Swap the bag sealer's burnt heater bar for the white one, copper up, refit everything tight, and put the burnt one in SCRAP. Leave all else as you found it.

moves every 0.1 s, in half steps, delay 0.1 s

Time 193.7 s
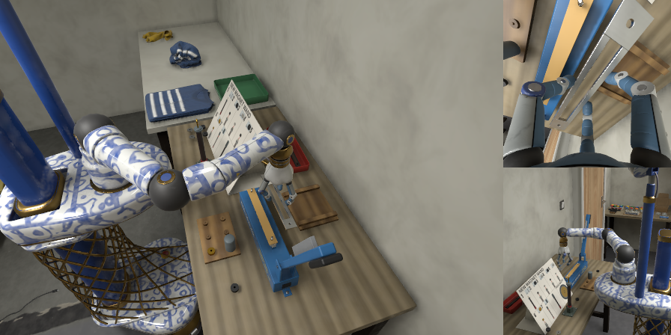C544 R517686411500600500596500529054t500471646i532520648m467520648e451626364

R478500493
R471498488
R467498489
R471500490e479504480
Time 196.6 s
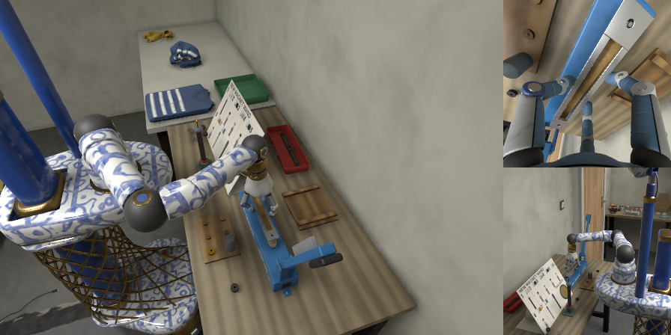C544 R504694406507600497595494530054t500471646i532520648m467520648e439630353

R500502500502500501500
R500504500504500501500
R500504500504500501500
hold
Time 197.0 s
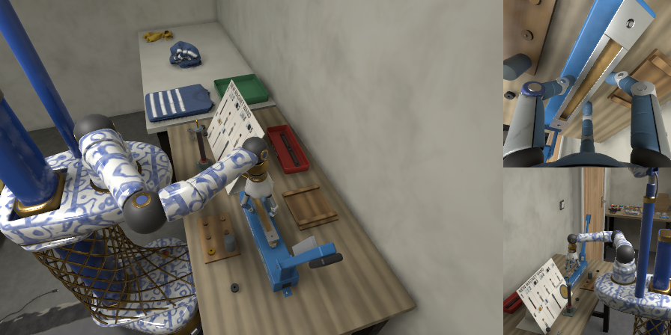C544 R504695406507600500595494530054t500471646i532520648m467520648e438631353

hold
R500504500
R501508498
R501510498
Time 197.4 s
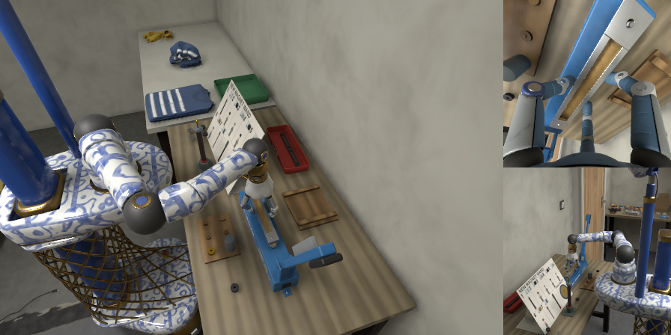C544 R504696406506600500595494530054t500471646i532520648m467520648e438631353

R500508500
hold
hold
Rt500493500i506504500m494504500
Rt500494500i507504501m493504501
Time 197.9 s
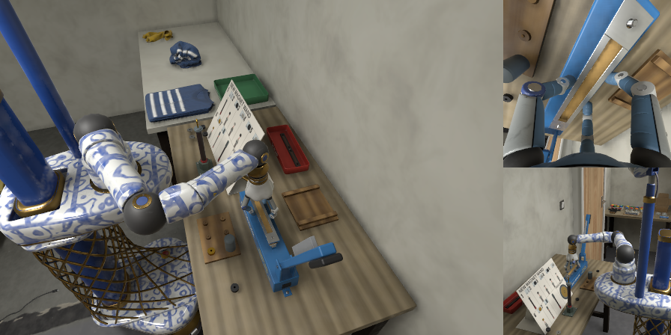C544 R504697405506600500595494530054t500471646i532520648m467520648e438632353

Rt500493500
Rt500492500i507504500m493504500
R500500500i507503500m493503500
Rt500496501i507503500m493503500
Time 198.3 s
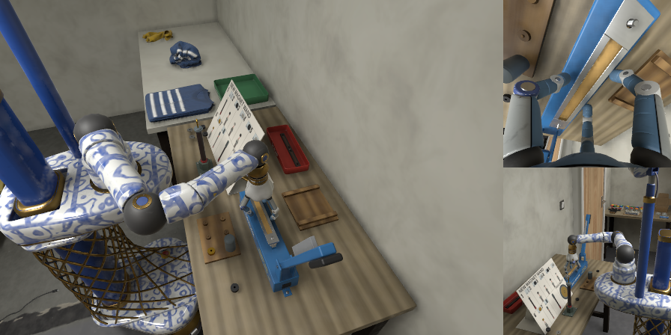C544 R504697405506600500595494530072t500462646i540524648m460525648e438632353

Ri507503500m493503500
Ri505503499m495503499
Rt500499500i505502499m495502499
Ri504502499m496502499
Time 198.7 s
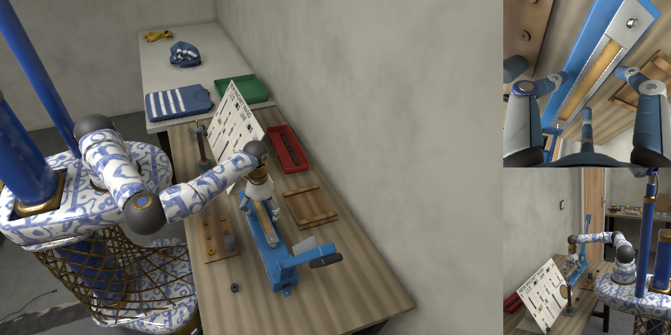C544 R504698405506600500595494530085t500459647i548528648m452528648e438632353

Ri505503499m495503499
hold
R500498500t500503500i499500499m501500499
R498484500500494500500t500509500i493496500m507496500e498502499
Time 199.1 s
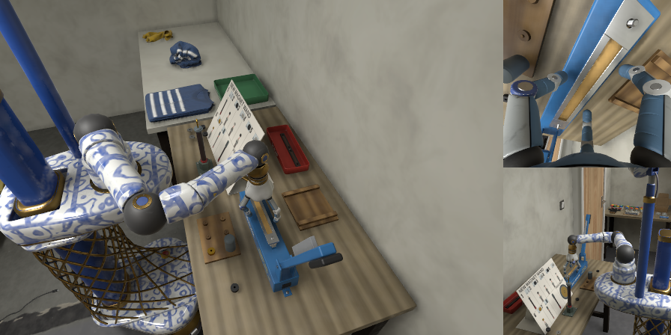C544 R504698405506600500595494530093t500459647i553530647m447531647e438632353

R496468501500486500500t500512500i490494500m509494500
R485462508498470500500t500512500i490494500m510494500
R471460515497452503500t500505500i490494500m510494500
R450462524497434503500t500505500i490494500m510494500e490480492
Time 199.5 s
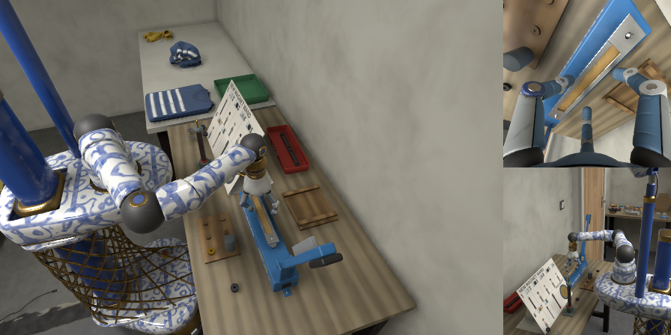C544 R502691407506600500589494546069t500471647i542525647m457525647e437629352

R432470535497420503500i490494500m510494500e485488489
R425490547497412503500t500503500i489494500m511494500e493492496
R427510556495408503500i489494500m511494500
R433526563495406505500i489494500m511494500
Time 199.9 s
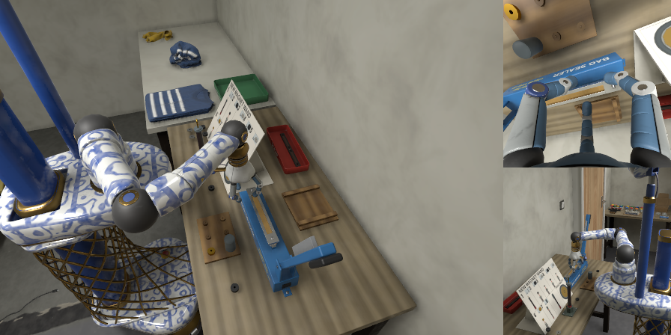C544 R487686415505600501545497589048t500475647i531518647m469518647e435626350

R438536568497406505500t500503499i497498499m503498499
R439540570497406505500t500507498i494496497m506496497e530532522
R438540568497408505500t500501500i499499500m501499500e536538530
R440540568499410504500t500502499i495497499m506497499e536524532
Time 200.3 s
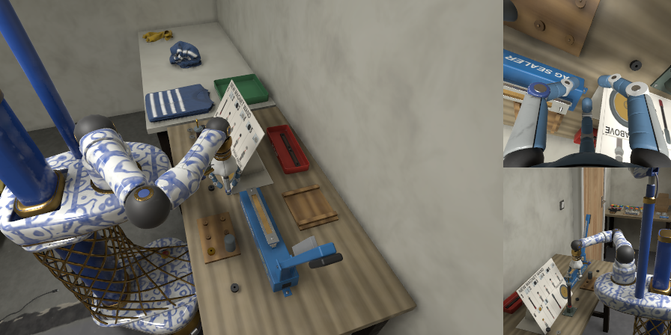C544 R473694430502600500474501597033t500479646i523513645m477513645e440628354

R443538565499412502500t500504498i491495497m509495497e540516540
R448534558499422502500t500497501i501501501m499501501e538516538
R455530552500430502500i502501502m498501502e534512539
R463528542500442502500m496502502e529510536
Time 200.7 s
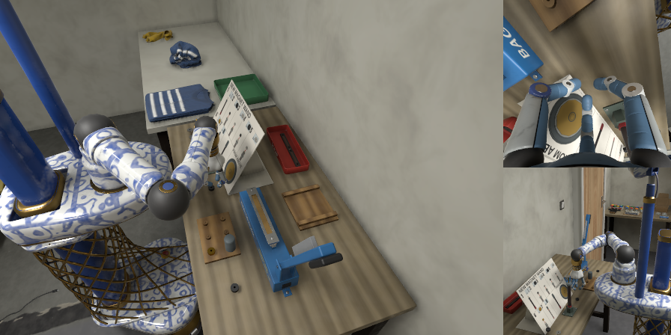C544 R460702444501600500422501562027t500479645i519511645m481511645e449632362

R469528534500454502500e524512531
R481526523500470502500e515514521
R490526511500484502500e505518513
R495516503e501510504
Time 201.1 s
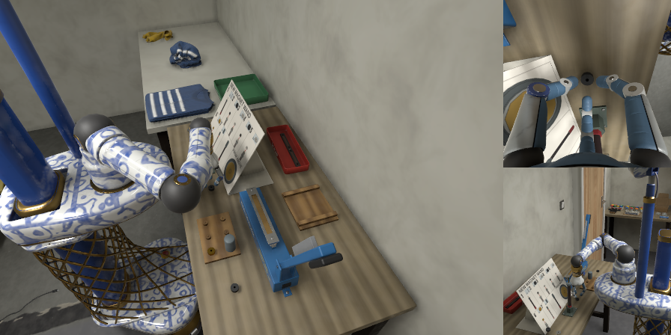C544 R455709450500600500406500535033t500476647i521512647m479512646e454635369

hold
hold
hold
R502510500
